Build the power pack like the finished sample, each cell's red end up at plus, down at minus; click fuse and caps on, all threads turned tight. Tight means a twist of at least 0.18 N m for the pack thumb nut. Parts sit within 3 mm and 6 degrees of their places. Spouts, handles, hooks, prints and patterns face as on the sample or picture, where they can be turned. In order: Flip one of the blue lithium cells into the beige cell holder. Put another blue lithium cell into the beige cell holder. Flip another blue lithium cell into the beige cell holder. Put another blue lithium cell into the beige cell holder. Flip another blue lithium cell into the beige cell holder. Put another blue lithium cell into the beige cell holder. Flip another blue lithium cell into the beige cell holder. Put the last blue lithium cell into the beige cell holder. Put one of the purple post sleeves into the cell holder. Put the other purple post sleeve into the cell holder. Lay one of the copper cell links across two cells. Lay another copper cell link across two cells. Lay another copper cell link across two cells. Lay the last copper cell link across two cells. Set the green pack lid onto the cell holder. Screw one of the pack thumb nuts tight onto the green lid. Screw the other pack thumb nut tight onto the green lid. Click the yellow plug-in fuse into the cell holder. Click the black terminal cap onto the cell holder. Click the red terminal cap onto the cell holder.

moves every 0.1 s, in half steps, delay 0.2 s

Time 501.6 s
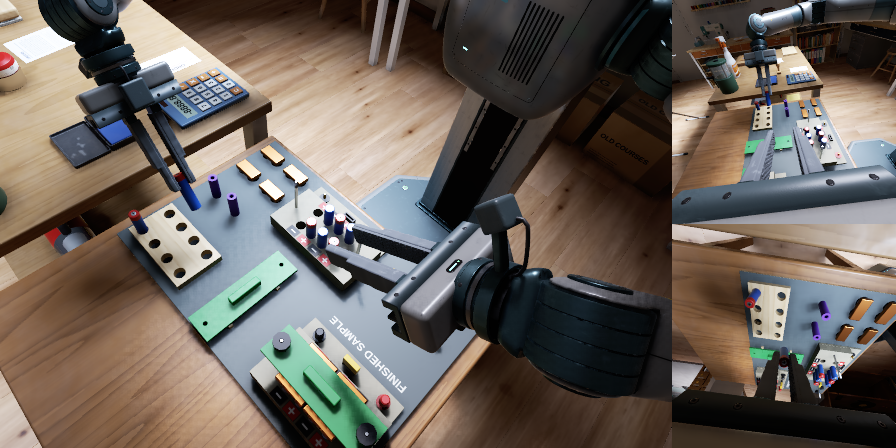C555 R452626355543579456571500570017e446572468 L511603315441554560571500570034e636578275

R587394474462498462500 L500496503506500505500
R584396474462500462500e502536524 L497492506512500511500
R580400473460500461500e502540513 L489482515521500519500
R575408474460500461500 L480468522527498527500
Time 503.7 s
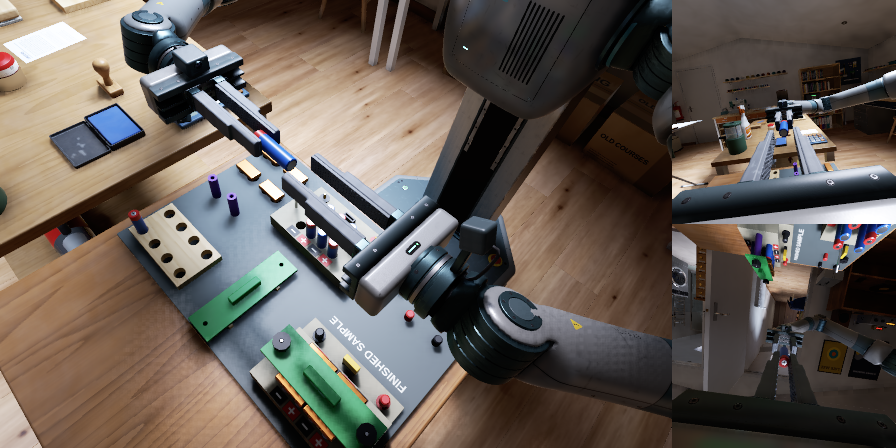C555 R487587339570500429571500570017e449599472 L497587330429500571571500571034e629603280

L503498500
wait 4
L497500506
L491500510
L482502519
L476500524
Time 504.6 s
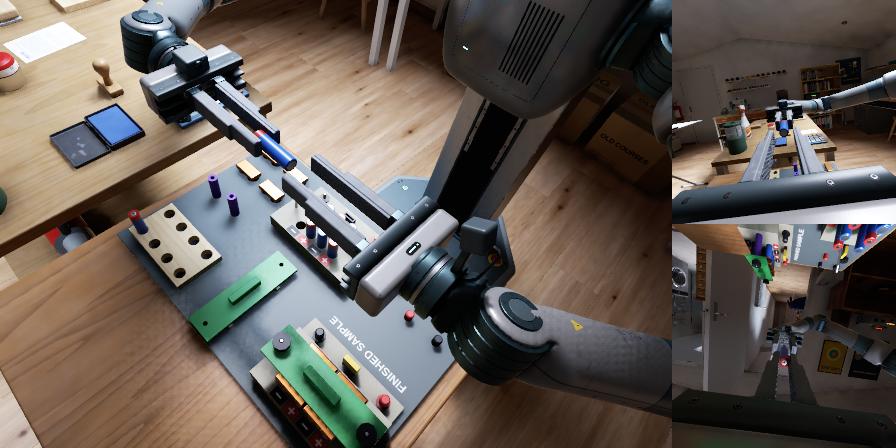C555 R487587339570500429571500570017e449599472 L497588330429500571571500571034e628603280

L474500528
L474498528
L480498525
L485498519
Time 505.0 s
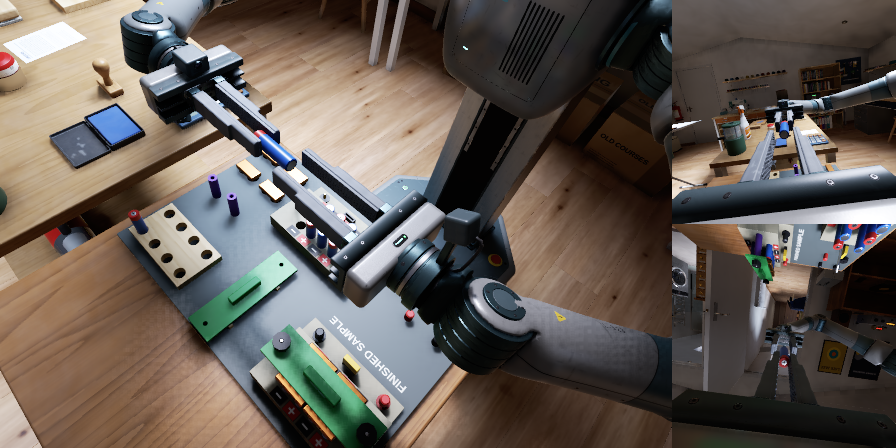C555 R487587339570500429571500570017e449599472 L493588333429500571571500571034e624603280

hold
hold
hold
L501498501500500500466
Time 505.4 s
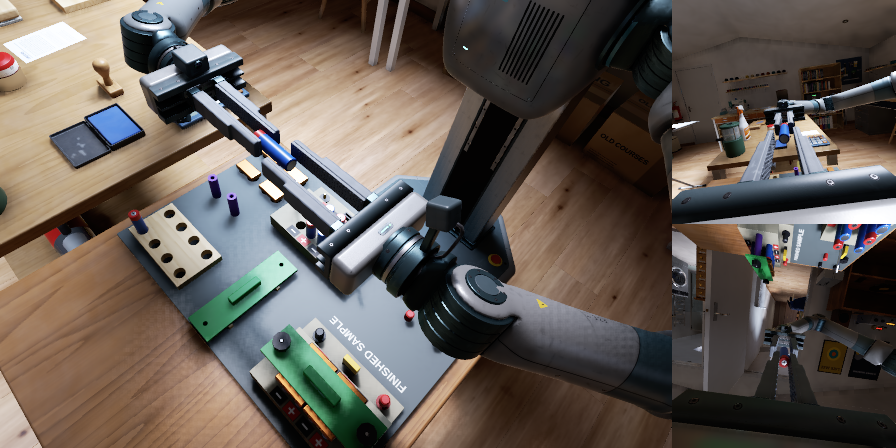C555 R487587340570500429571500570017e449599472 L491588336429500571571500571034e622603281

hold
hold
hold
R503498503500500500517
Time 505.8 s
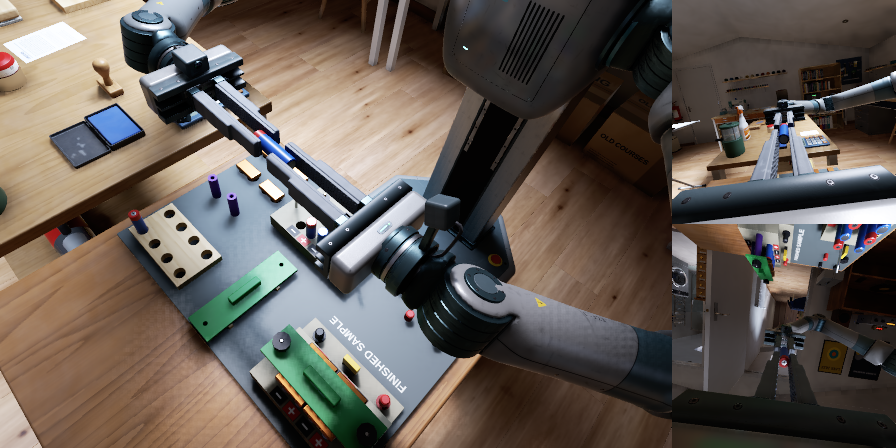C555 R487587340570500429571500570017e449599472 L491588336429500571571500571017e622603281

hold
hold
R501498501 L503496503
R500498503 L506496500
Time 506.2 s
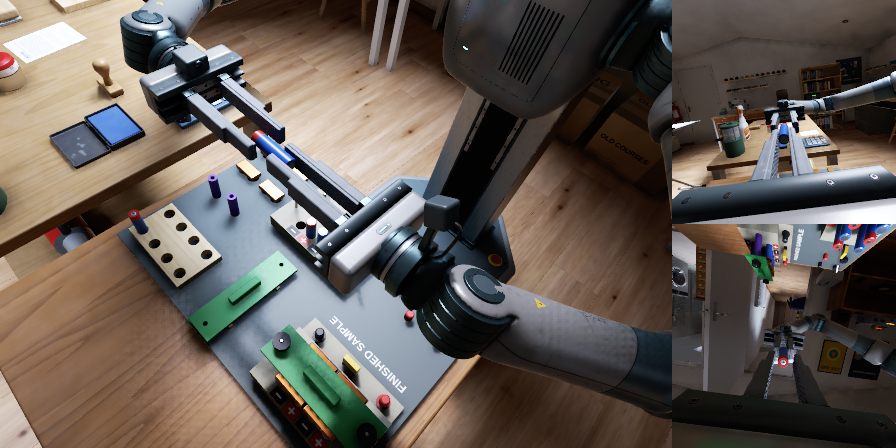C555 R487587340570500429571500570034e449599472 L491588335429500571571500571017e622603281

R488498513501500501500 L518496487
R473500529504500504500 L535498467
R459506541513500512500 L563500441497500497500
R451512547521500522500 L584502420493500493500e582474488
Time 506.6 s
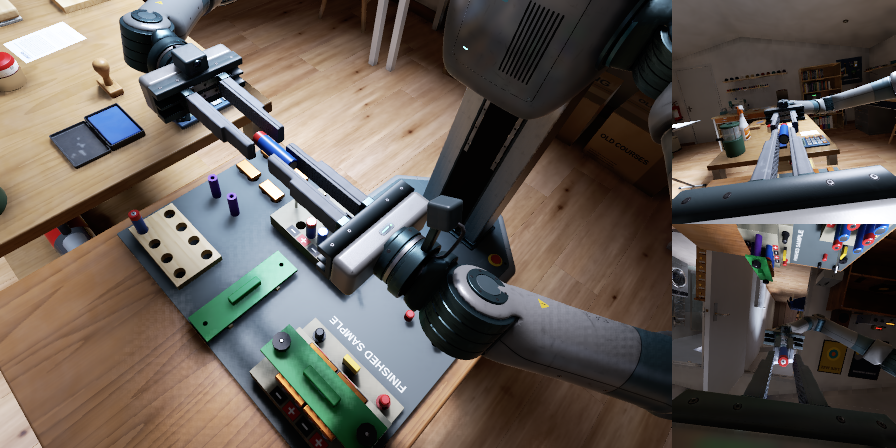C555 R486587341570501429571500570034e449598473 L492588334429500571571500571017e624603280

R444522546530500530500 L602506404484500485500e594446483
R438530544535500535500 L610512398475500477500
R432540538538500538500 L605518406470500470500
R426550533540500539500e491418492 L593524422466500466500
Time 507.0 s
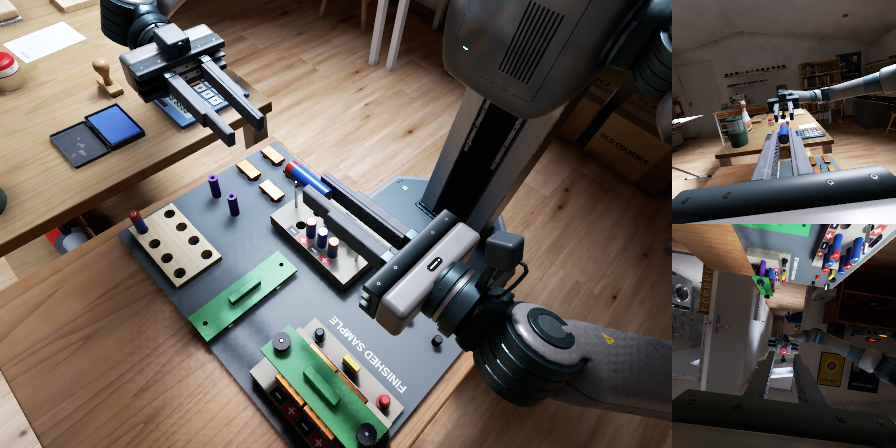C555 R477590348569519430571500570034e447589478 L506589320429509570570500571017e638597278

R422562526541500541500 L571532449463500463500
R419570520541500541500 L551540477462500462500
R414578514541500541500 L527548506460500461500
R413584509540500539500 L506554532460500461500
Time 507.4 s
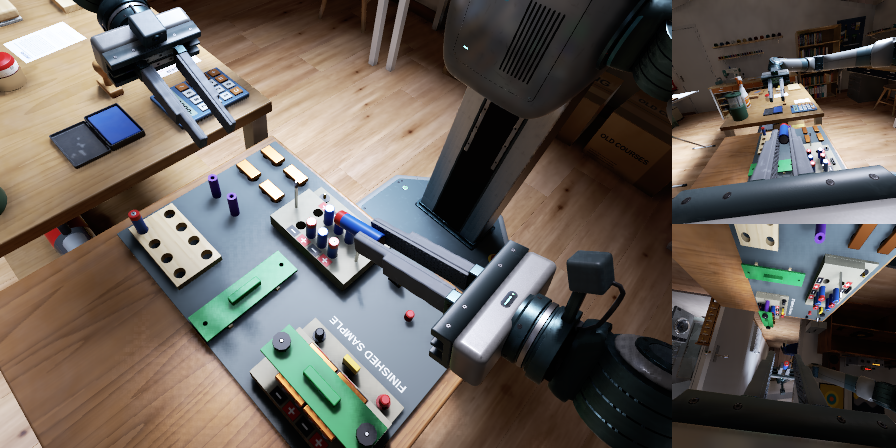C555 R466599352562547437571500570034e446577476 L518594311433534566570500571017e647585277

R408588505540500539500 L486558560460500461500
R407592504540500539500 L471562579460500461500
R407592501541500541500 L457566597459500462500
R409590501540500542500 L449568605459500462500e356432506
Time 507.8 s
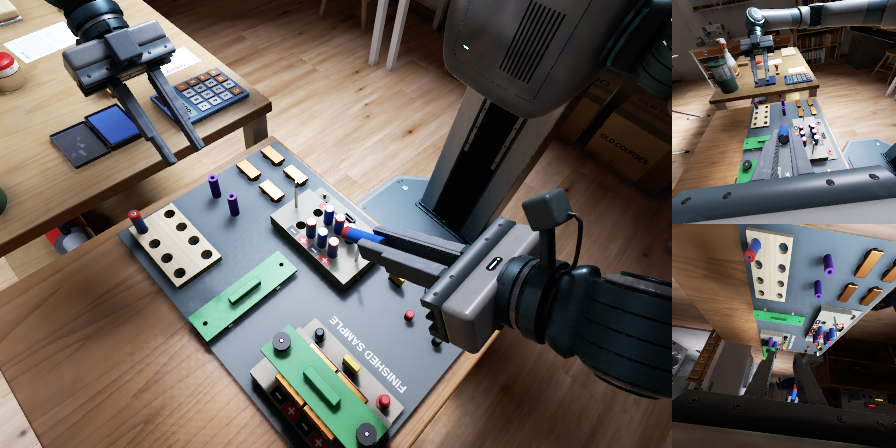C555 R452613353551570450571500571034e446571467 L518603317443560556571500571017e640575275

R415586501540500542500 L443568613459500462500e335428517
R419582502540500542500 L438566614459500462500e319422532
R428576502539500541500 L441562612460500463500
R435568503539500541500 L444560606460500463500
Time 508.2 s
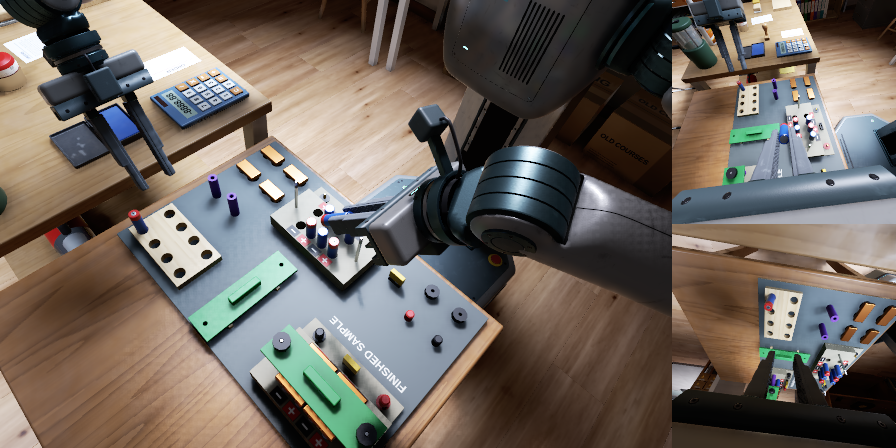C555 R438627353534588467571500571034e447568455 L509614334459581541571501570017e617565277

R445558504539500541500e523474410 L452556594460498463500
R455548505539500541500e525478411 L458550584459498462500
R466536504534500537500e525478420 L466544567459498462500
R476528505528500531500e521488433 L475536551460500463500
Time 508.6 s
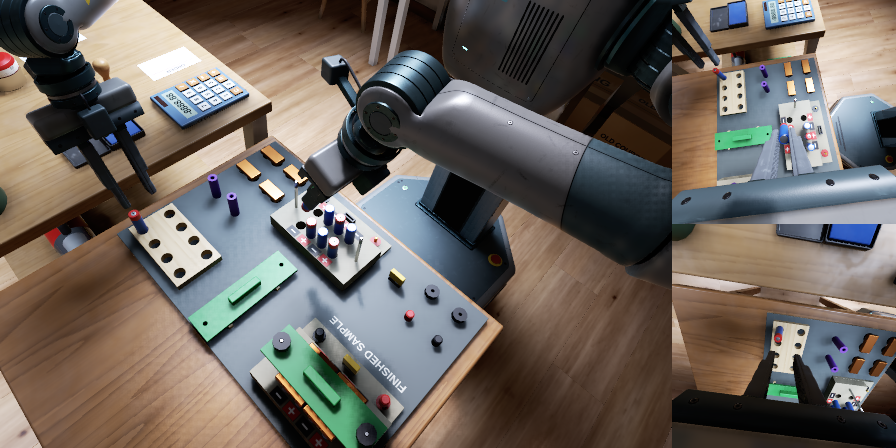C555 R428637353515598486571499571034e450564442 L501623349477595522571501570017e588554288

R486522503521500522500e518498451 L484530535465500468500
R494520503 L494522521471500473500
R499516501 L499520513481500482500
R501512501 L499518507490500491500
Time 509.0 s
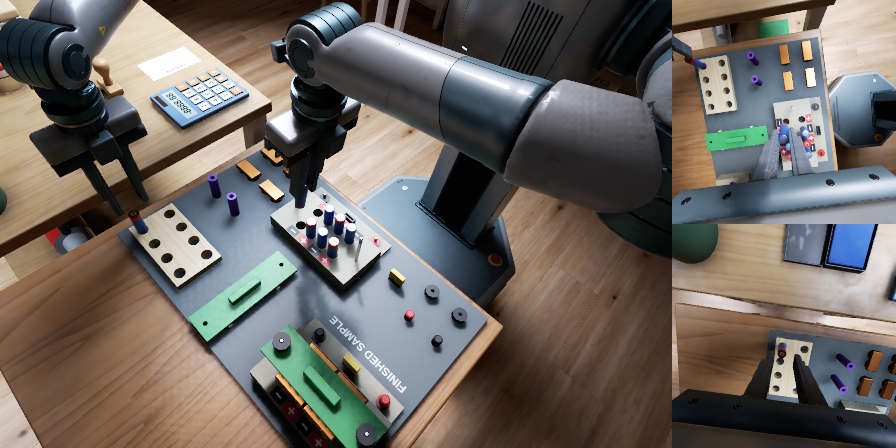C555 R425641354501600499571500571034e453562435 L497629356495600503571501570017e567548302

L500516503
L501510501
hold
R503498500
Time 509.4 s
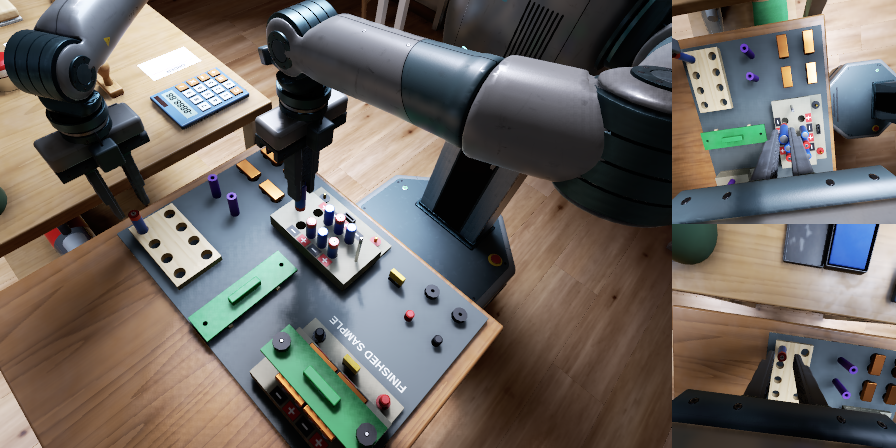C555 R425643354500600500571500571034e453563434 L497631357499600498571502570017e563548306

hold
hold
L503500500
hold
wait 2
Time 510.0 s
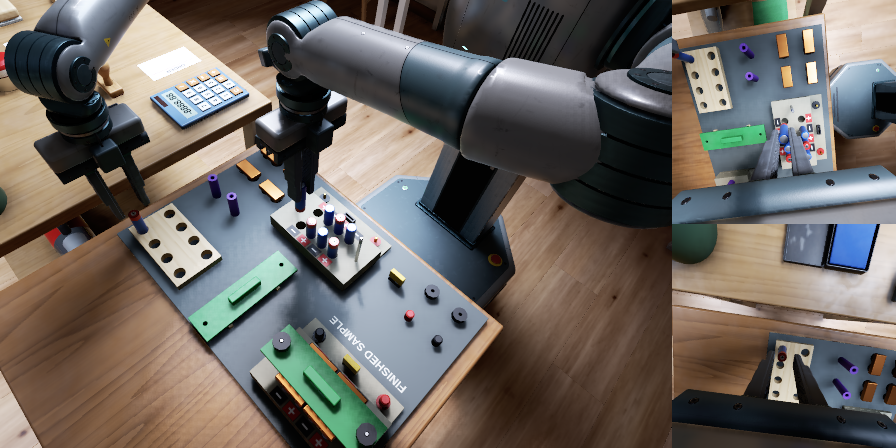C555 R425643354500600500571500571034e453563434 L497632357499600499571502570017e563549306

hold
R504496498
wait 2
R504506496 L504510498
R503516494 L504522498501500499500
R503532494 L504540498
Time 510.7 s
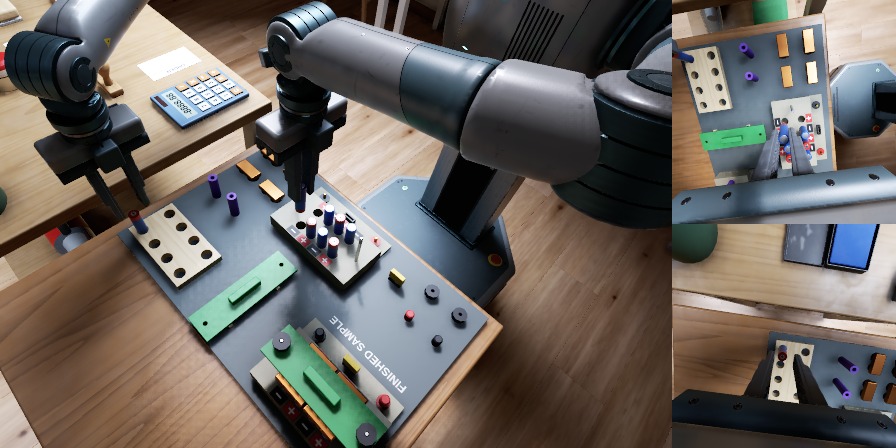C555 R425643354500600500571500571034e453563434 L497632357499600499571502570017e563549306

R501540496 L504550498
R504540498 L503554500
R503530500 L503552500
R503516500 L504542501
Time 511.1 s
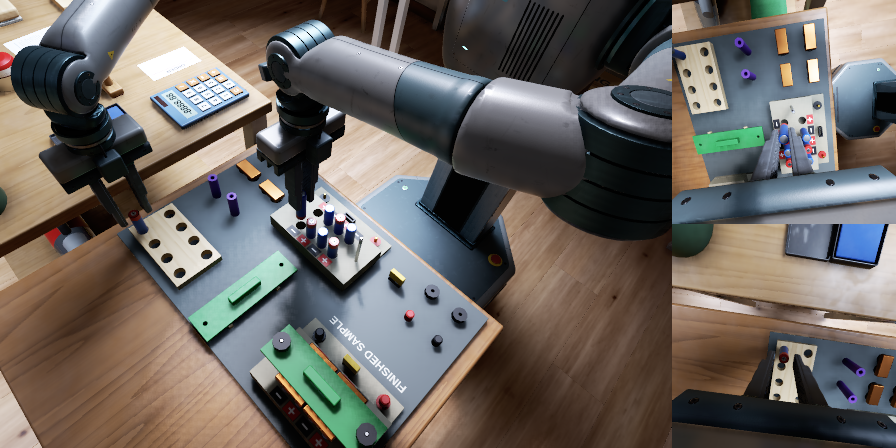C555 R425649353500600500571500571034e453567432 L497639356500600499571501570017e562553306

L503530500
hold
hold
hold
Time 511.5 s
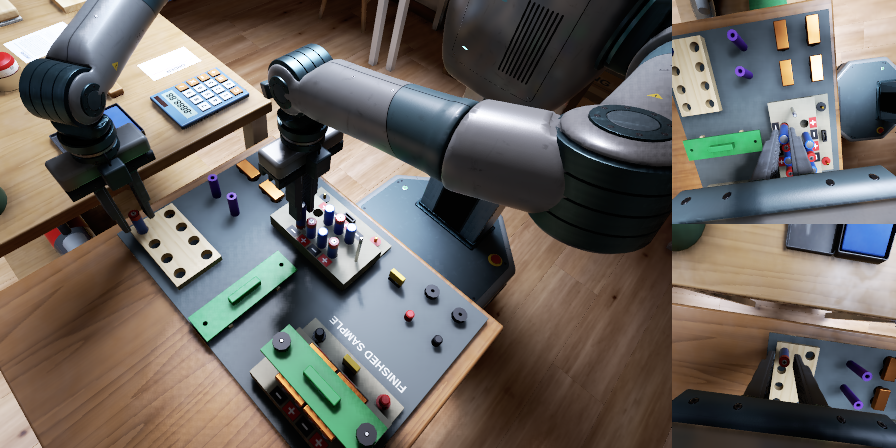C555 R425651353500600500571500571034e453568432 L497645356500600499571501570017e562557305

R501498501500500500466
hold
hold
hold
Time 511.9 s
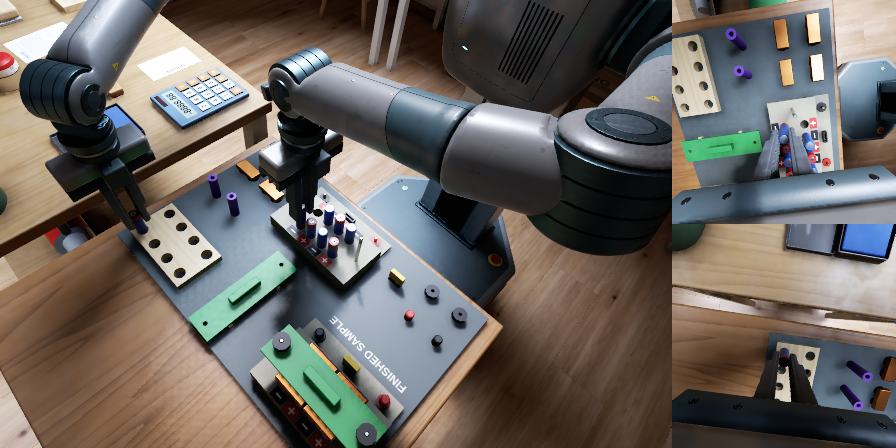C555 R425651353500600500571500571017e453568432 L497645356500600499571501570017e562557305

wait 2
L503504500
L503510500
R504498501 L503518500
L503522500
L503520500
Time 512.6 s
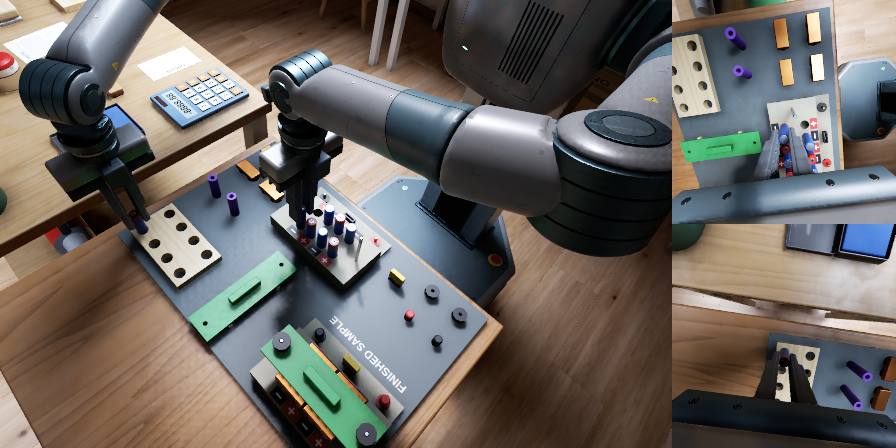C555 R425651353501600500571500571017e453568432 L497647356500600499571501570017e562558305

L503516500
hold
L503504500500500500510
hold
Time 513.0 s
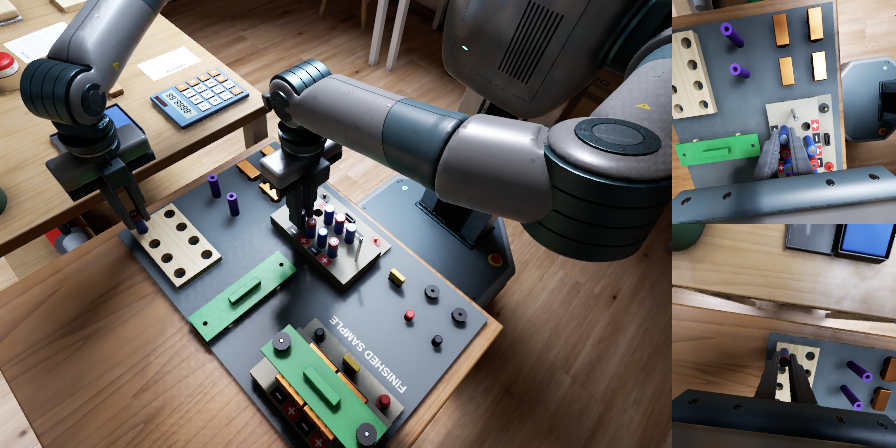C555 R425651353500600500571500571017e453568432 L497650356500600499571501570017e561560305

hold
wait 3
R503496500 L501494501
R503480500 L503480500500496500500
R507462501 L504462498500490500500
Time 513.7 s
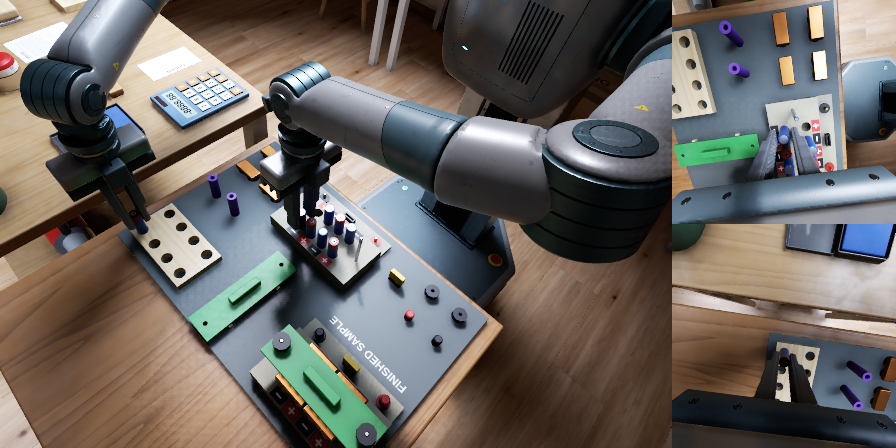C555 R425651353500600500571500571017e453568432 L497650356500600499571500570027e561560305

R521446503 L514446491500478500500
R546442507 L525438482500466500515e528454485
R578442512 L546434461500456500500
R607442514 L568436443500450500500
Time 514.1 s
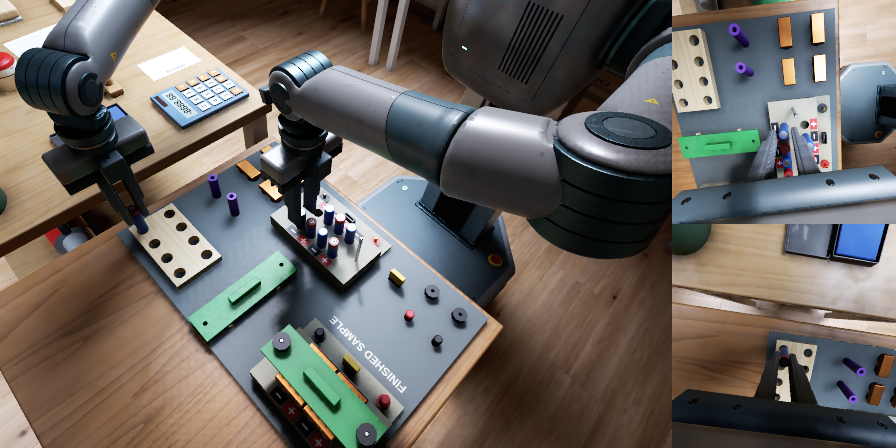C555 R427646353500600500571500571017e453565434 L498644355500600499565500576032e563556304

R627444519e496450531 L590440425500450500500
R638444521 L607444413500452500500
R642446522 L615450407500456500500
R644448524 L619456403500460500500
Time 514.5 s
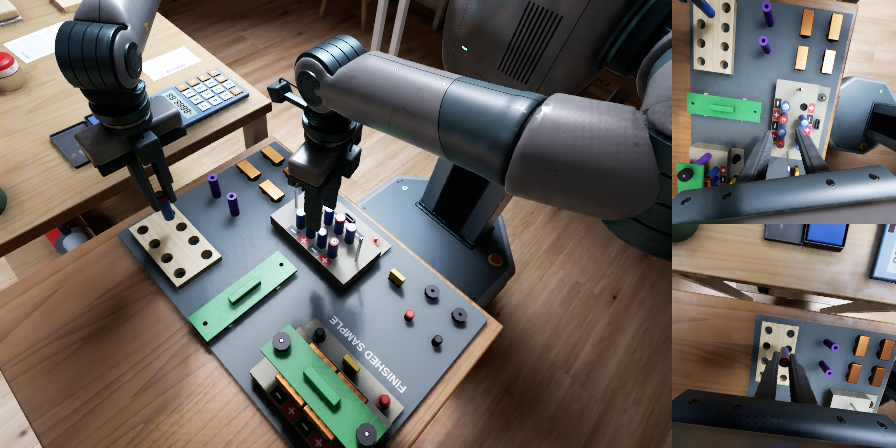C555 R444637355500600499571501571017e452557440 L510634345500600499543501590042e576548296

R645450522 L620460401500464500500
R645450522 L620462401501464499500e648482446
R648452522 L620464401501464499500
R648454522 L620464401501464499500
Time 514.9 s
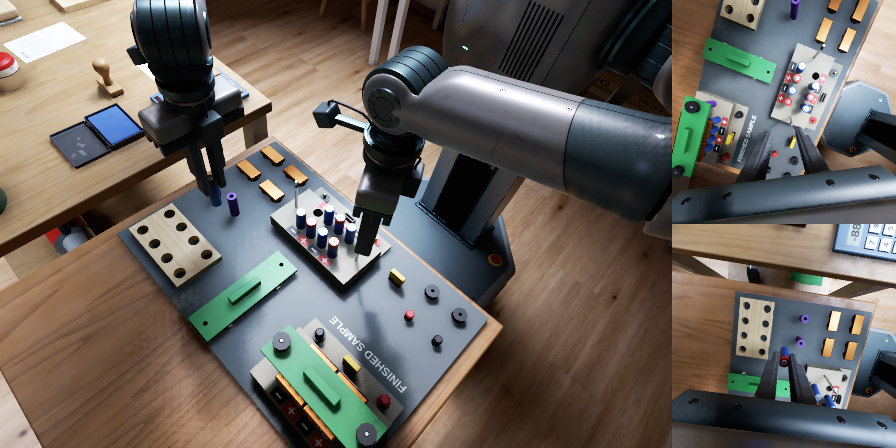C555 R466630358500600499571501571017e452550442 L528628330499600500523501597042e599544286

R648460522e521458468 L620466401499462499500
R645466522 L620466401499460499500
R635482521 L615468407499454499500
R618500519 L604472416501452499500e631508493
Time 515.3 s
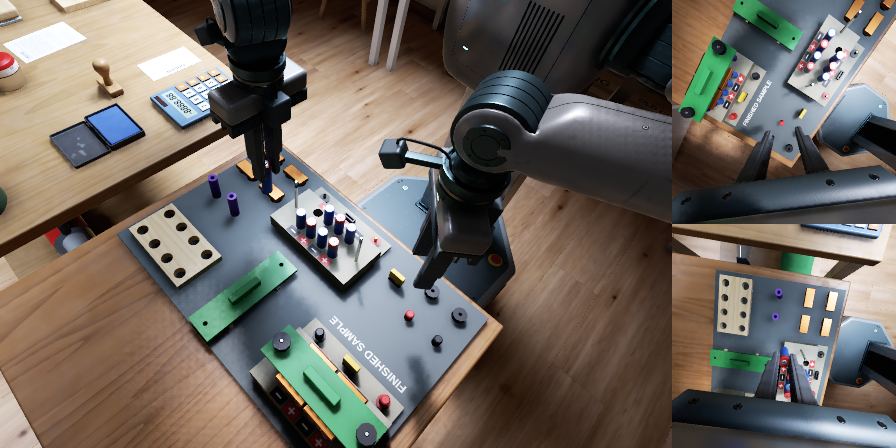C555 R488623361500600500571501571017e455543439 L546623315499600500503500600042e623543280

R587526515 L582478434501454499500e600504500
R556546510 L558484455501460499500
R529550507 L536490473499470499500
R513540507 L519492485499480499500
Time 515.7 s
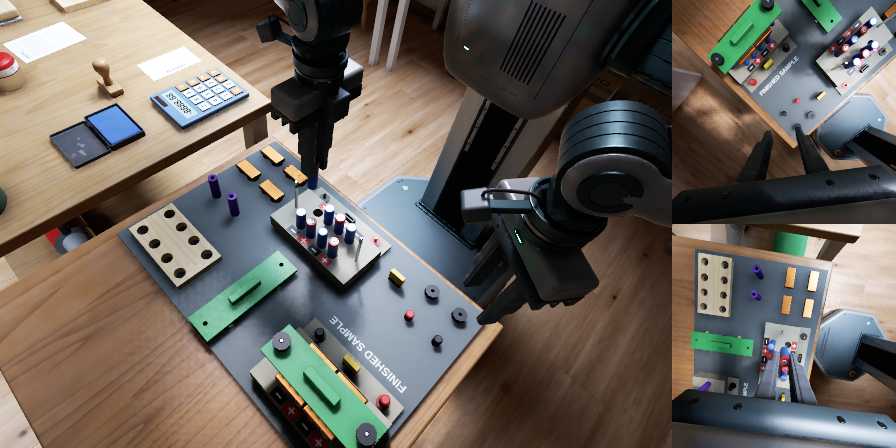C555 R504625364500600500571500571017e457542433 L560619303499600501479499598042e642544279

R504524504 L510494493499488499500
R502512504
R500506503
hold
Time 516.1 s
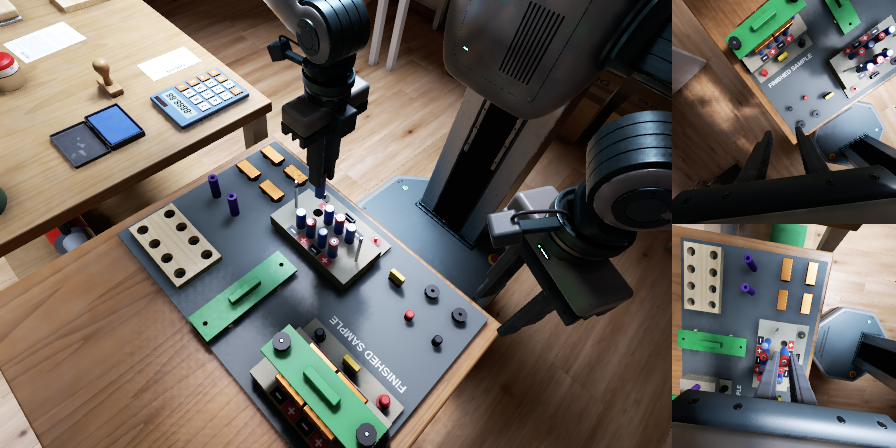C555 R505631364500600500571500571017e457545432 L562618301500600500470500595042e645544280

L500498503
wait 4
R499500504 L499498504
L497498506
hold
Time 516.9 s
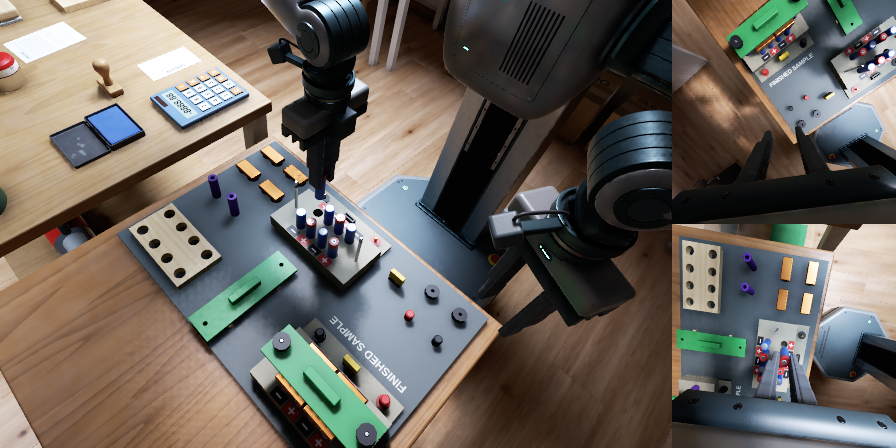C555 R505631364500600500571500571017e457546432 L563618301500600500470500595042e645544280

hold
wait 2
R500510503
R500524503499502501500
R500540503
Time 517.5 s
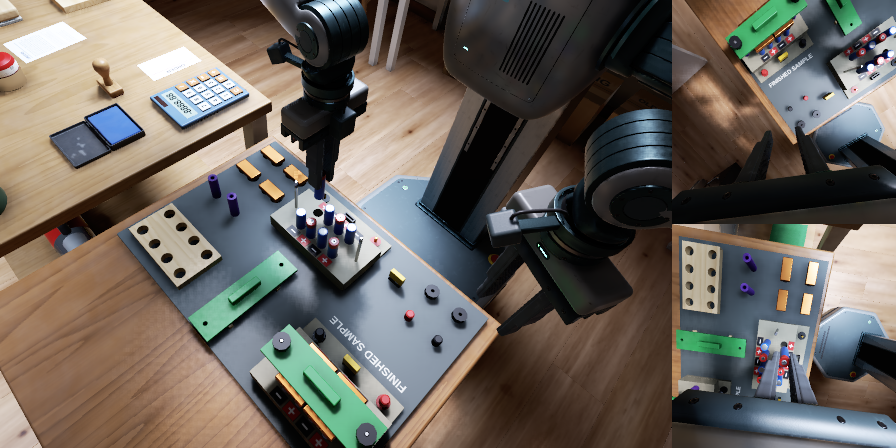C555 R505632364500600500571500571017e457546432 L562618301500600500470500595042e644544280

R501552501
R501554501500500500500e497530489
R501554501
R500542503
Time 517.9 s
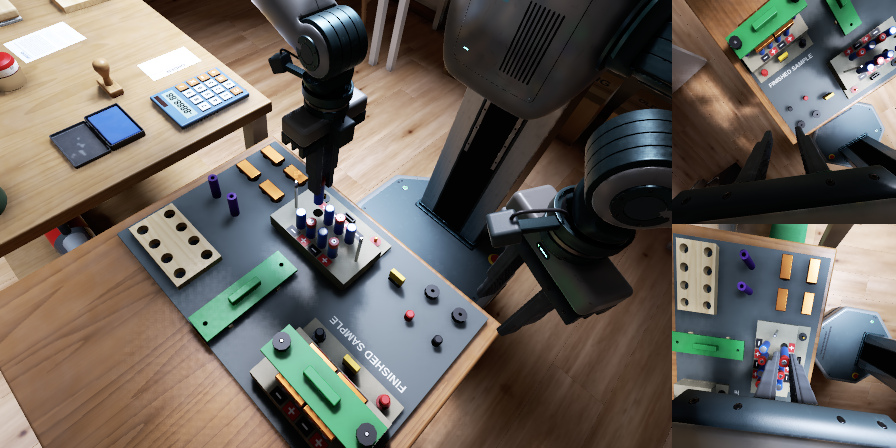C555 R505638364500600500571500570017e456550431 L562618301500600500470500595042e644544280

R500530503
R500516503
hold
R500502503
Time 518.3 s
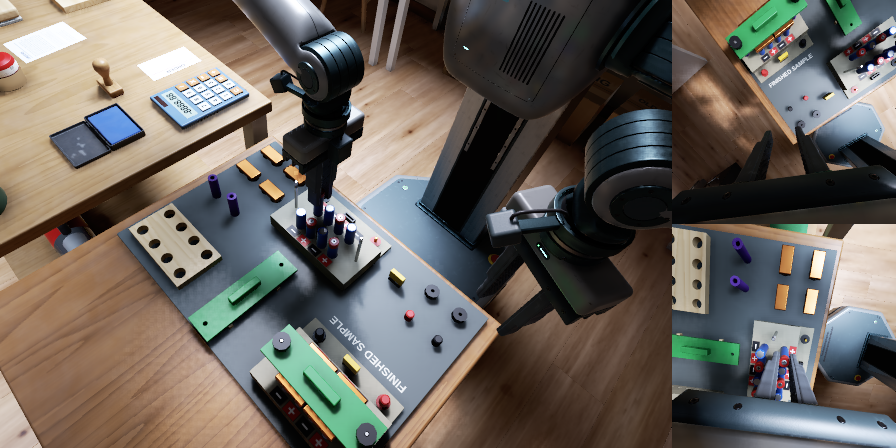C555 R505645364500600500571500570017e456553429 L562618301500600500470500595042e644544279

hold
hold
R500504503
R500510503
R500518503
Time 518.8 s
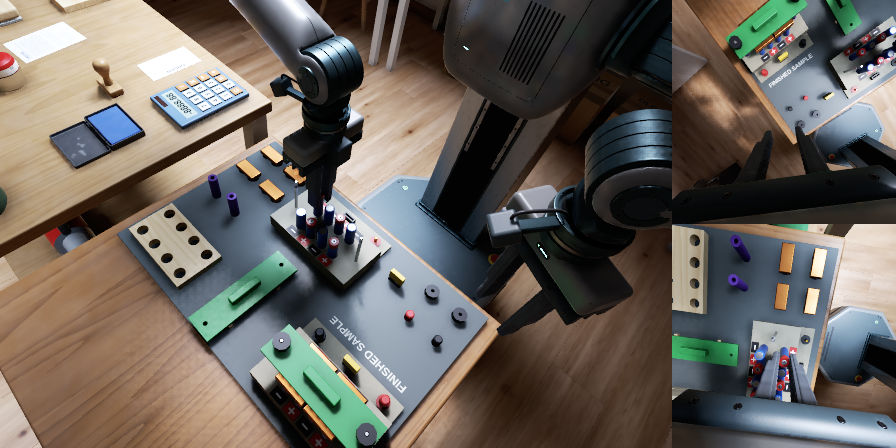C555 R505645364500600500571500570017e456554429 L562618301500600500470500595042e644544279

R500520503
R500520503
R500516503
hold
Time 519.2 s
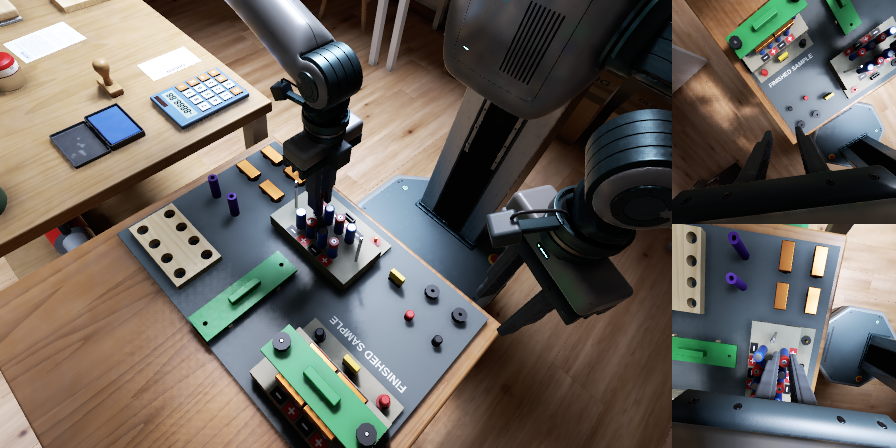C555 R505648364500600500571500570017e456556429 L562618301500600500470500595042e644544279

R500504503500500500510
hold
R500498500
R501480501
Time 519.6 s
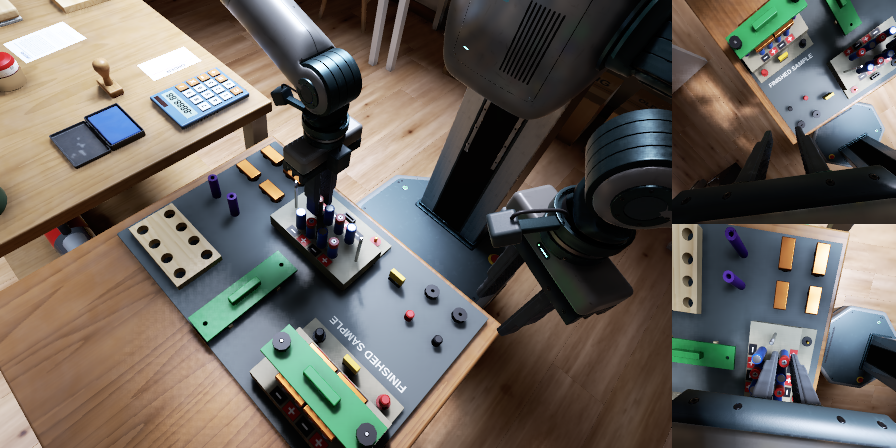C555 R505650364500600500571500570027e456557429 L562618301500600500470500595042e644544279

R500458503
R497430506
R491414510500500500513
R475416521e496448540
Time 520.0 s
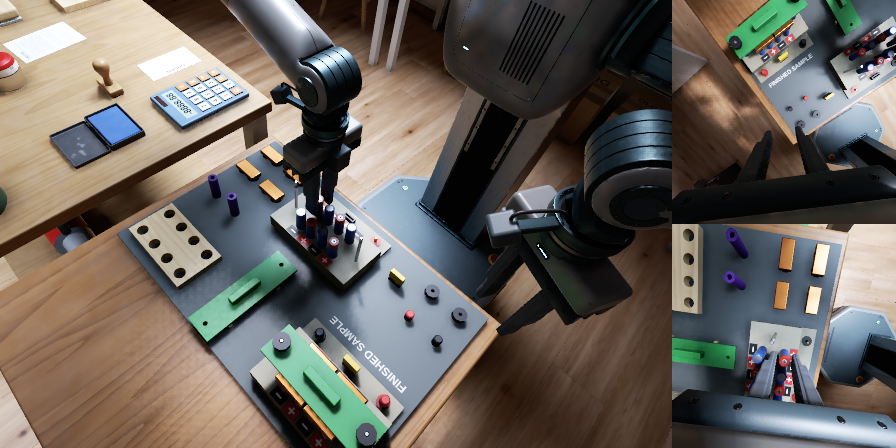C555 R505647364500600500571500570027e456554430 L562618301500600500470500595042e644544279

R457430532
R433458550
R415486563
R405516571
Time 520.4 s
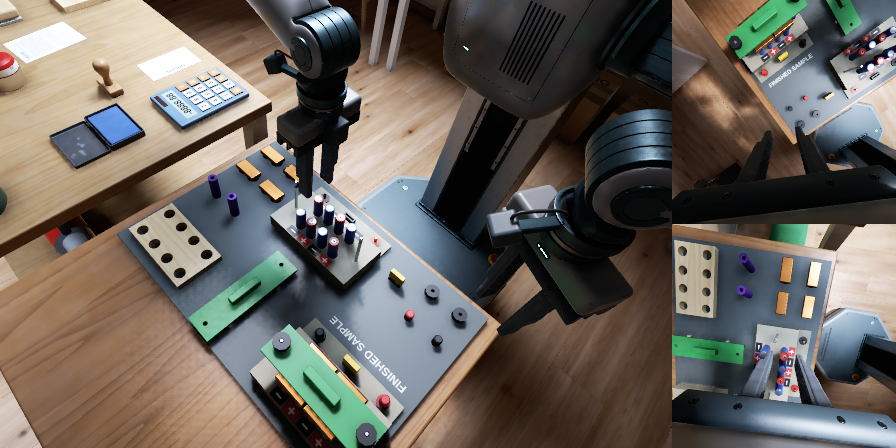C555 R501635367500600500571500570040e454547438 L562618301500600500470500595042e644544279

R405542571
R422570559e476546573
R444586543
R467592527
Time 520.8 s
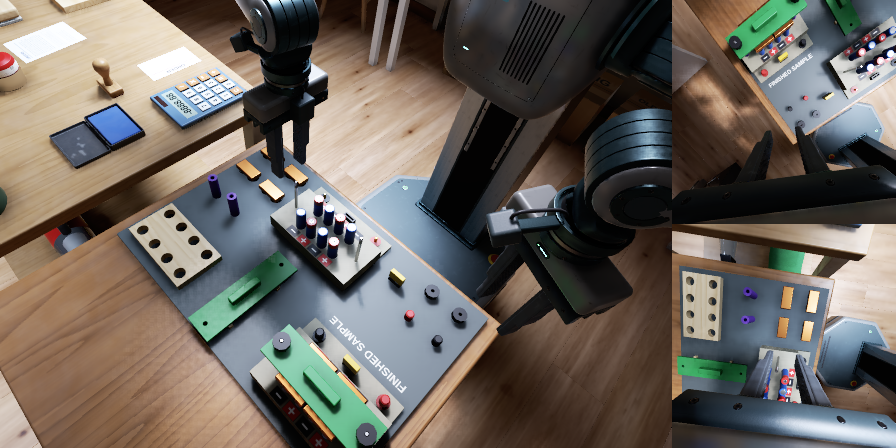C555 R487637377501600500571500570040e449552453 L562618301500600500470500595042e644544280

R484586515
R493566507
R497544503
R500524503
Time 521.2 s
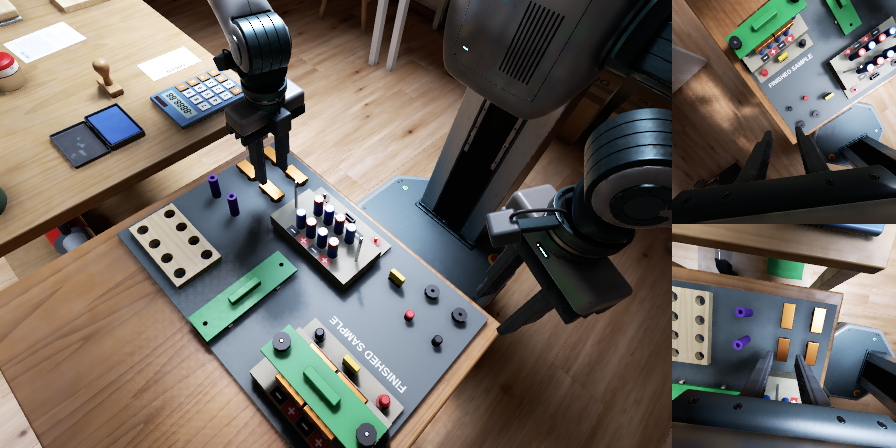C555 R481651381501600500571499570040e448559455 L562618301500600500470500595042e644544280

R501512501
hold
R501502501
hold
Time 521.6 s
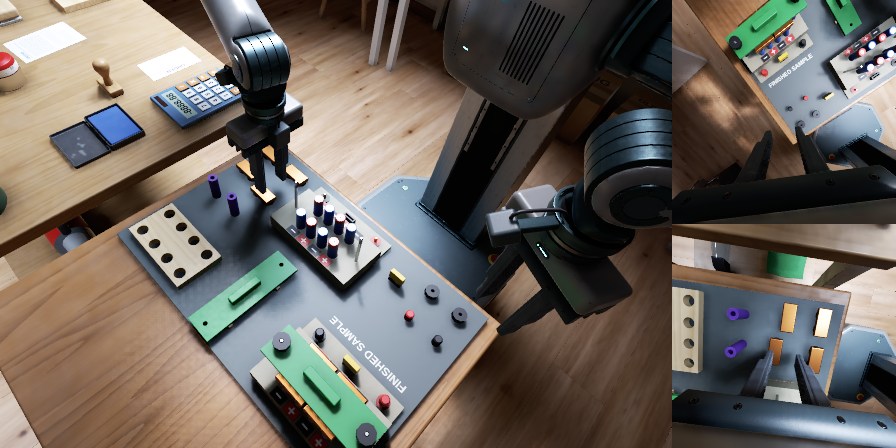C555 R481655381500600500571500570040e448561455 L562618301500600500470500595042e644544280

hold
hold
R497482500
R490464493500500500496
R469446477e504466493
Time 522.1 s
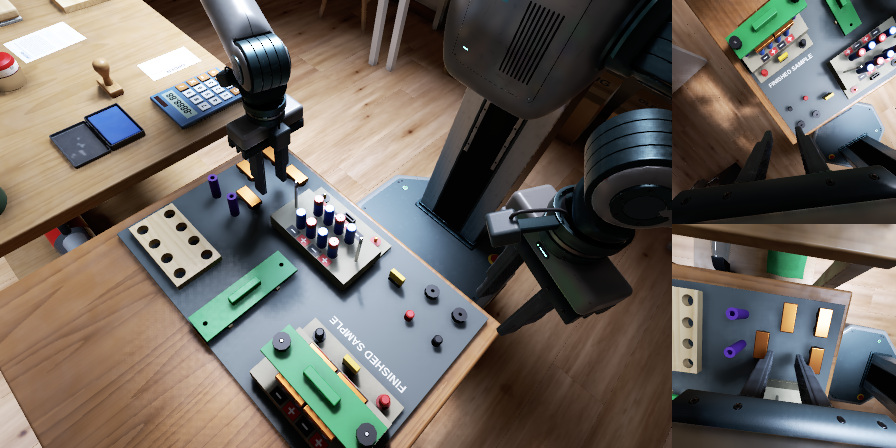C555 R481655381500600500571500570040e448562455 L562618301500600500470500595042e644544280

R452440461
R434442445
R427452441
R433468446
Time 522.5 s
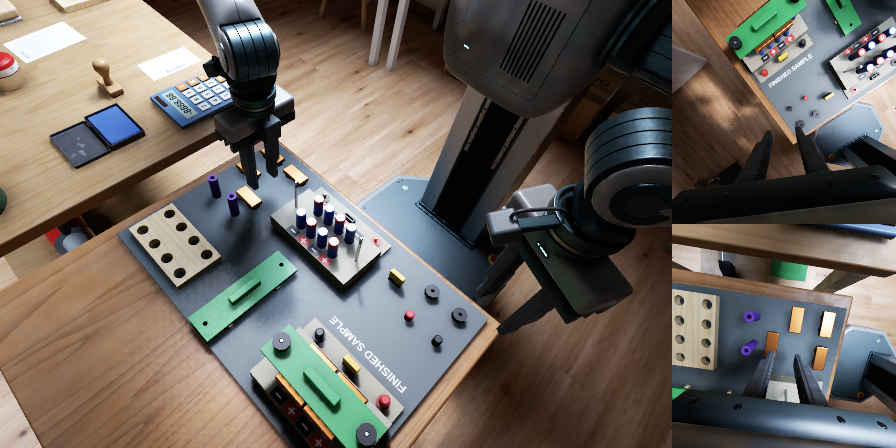C555 R475647376500600500571500570036e448557454 L562618301500600500470500595042e644543279

R444486457499500501500
R465502473
R482512487
R494512495
